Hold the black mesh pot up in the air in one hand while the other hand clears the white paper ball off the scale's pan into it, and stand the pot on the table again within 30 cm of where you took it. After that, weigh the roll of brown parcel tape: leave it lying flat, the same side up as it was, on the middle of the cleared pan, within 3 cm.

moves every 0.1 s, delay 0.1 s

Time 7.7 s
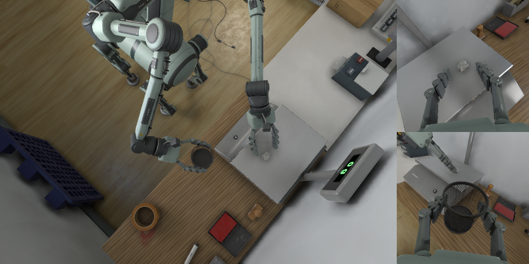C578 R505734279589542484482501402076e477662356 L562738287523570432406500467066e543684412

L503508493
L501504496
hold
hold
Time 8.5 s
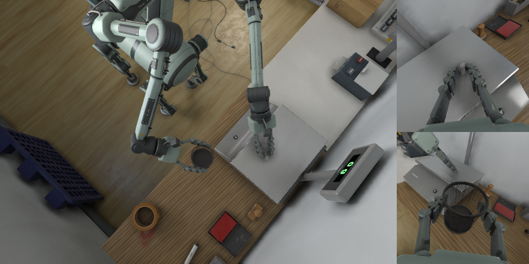C578 R505734279589542484482501402076e477662356 L562740285523570432406500467023e542687410

hold
hold
L500490500
L498479500
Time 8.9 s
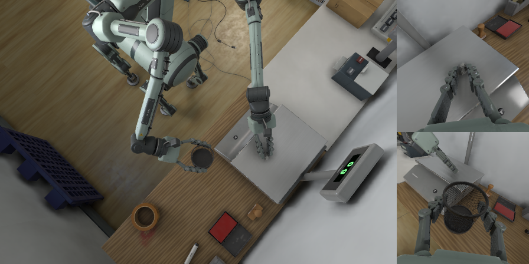C578 R505734279589542484482501402076e477662356 L562739285523570432406500467020e542686410

L493470500500501500500
L487466499501503500500e493483500
L479465499502504500500
L471464498502505500500
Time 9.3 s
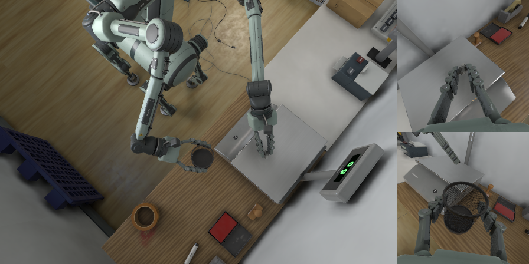C578 R505734279589542484482501402076e477662356 L557724284521571432404500471020e539679411

L463469498503506500500
L459475499504507501500
L454485500504508501500
L452492500503508501500
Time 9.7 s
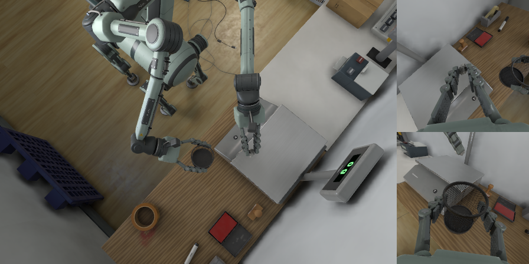C578 R505734279589542484482501402076e477662356 L539713284514574435402501481020e533673409

L451497500503507501500
L451499500503507501500
L452501500503507501500
L455502500503507501500
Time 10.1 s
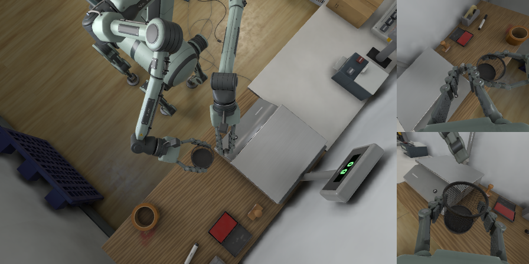C578 R505734279589542484482501402076e477662356 L517713285506577437400501491020e528671407

L462506499503506500500
L470512497502505500500e487501492
L482518495501503501500
L493521495
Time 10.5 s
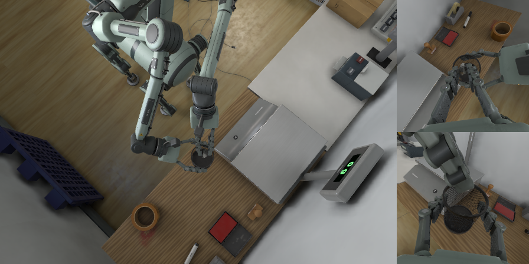C578 R505734279589542484482501402076e477662356 L503718283501579439400500499020e523671403

L498520495
L500515496
L500507498
hold
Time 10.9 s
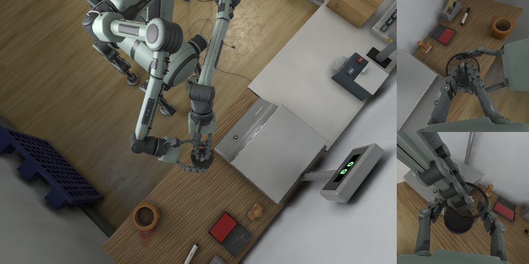C578 R505734279589542484482501402076e477662356 L503724282501579439400500499020e522675402

hold
L501500500500500500518
hold
L500500500
hold
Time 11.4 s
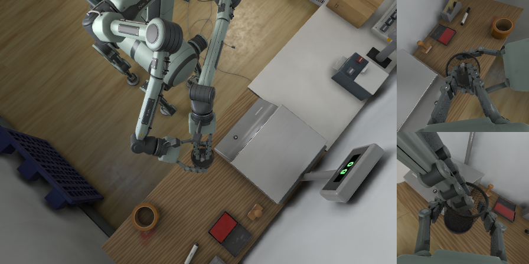C578 R505734279589542484482501402076e477662356 L503724282501579439400500499027e523675402

hold
hold
hold
hold
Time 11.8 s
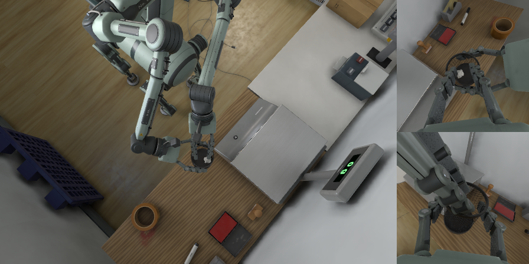C578 R505734279589542484482501402076e477662356 L503724282501579439400500499037e523675402

R497506495500501500500 L500491501
R494511488500502500500 L500482501
R488508477500503500500 L500479500
R484503469499505500500 L500482500
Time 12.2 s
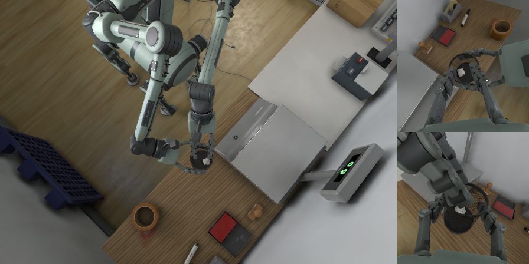C578 R503737275589542482480501402076e475664351 L503719282501579439400500499038e521673402

R485511470499506500500 L499490500
R488523476500505500500 L500497500
R492530485500503500500
R495531492500502500500
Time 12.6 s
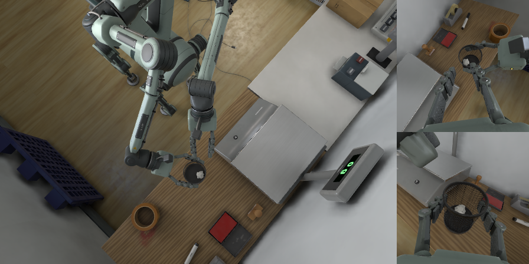C578 R497744263587542476473500404076e472671341 L503715282501579439400500499038e521672402

R498527497
R499522499
R500518500
R500513500
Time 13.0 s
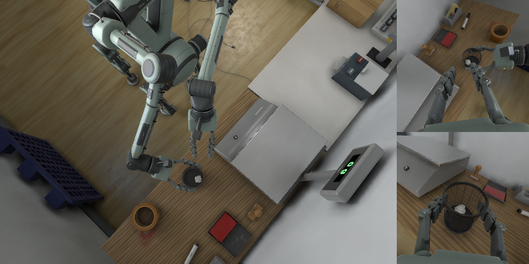C578 R496756262587542475472500404076e472678337 L503715282501579439400500499038e521672402

R500507500
hold
hold
hold
R500501501499500500528
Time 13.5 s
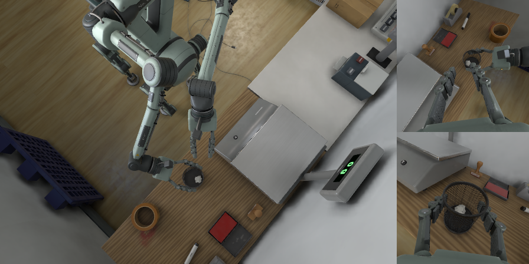C578 R496758262587542475472500404076e472679337 L503715282501579439400500499038e521672402

hold
R500501500500500500500
hold
hold
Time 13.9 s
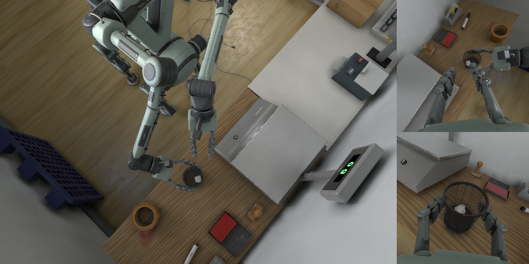C578 R496758262587542474472500404088e472679337 L503716282501579439400500499038e521672402

hold
hold
hold
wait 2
R491495503500500500512 L503499509
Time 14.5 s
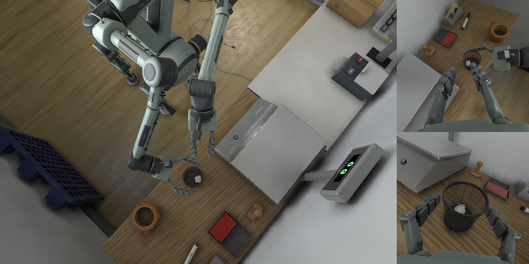C578 R496758262587542474472500404104e472679337 L503715282501579439400500499038e521672402

R480490505 L507499519501499500500
R471485508 L512497528500498500500
R465483507501500500500 L513498534500498500500
R460482502502501502500 L516498540501498500500e525478534
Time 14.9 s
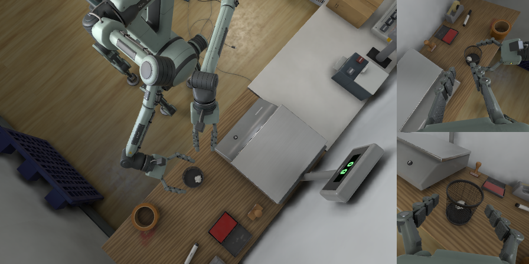C578 R486753265587542474472500404116e468674336 L507715291502579439400500497038e531665412

R455483495502502505500 L518499543502497500500
R454486485502503507500 L518499545501497500500
R455488477503504508500 L518499546501497500500
R457488474504504508500 L518498546502497500500
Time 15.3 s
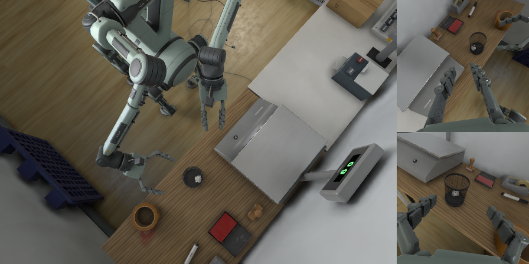C578 R466746261582550472468500405116e461670332 L515714311505579439400500493038e542657430

R456488474504504509500 L519498545502497500500e517489541
R456489474503504509500 L519499545502497501500e515491542
R457490474503505509500 L518499545502497501500
R457492472503505509500 L518499546502497500500
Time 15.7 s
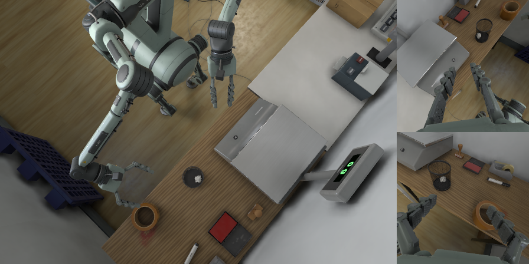C578 R446741249573562472463502407116e452671325 L523713331507580440401500488038e549653449

R460495471502505509500 L519498546501497500500
R470505471502504509500 L519498545501497500500e510500545
R482514473502504507500 L519499545502497500500e507501545
R495519480501503504500 L518499544502497500500
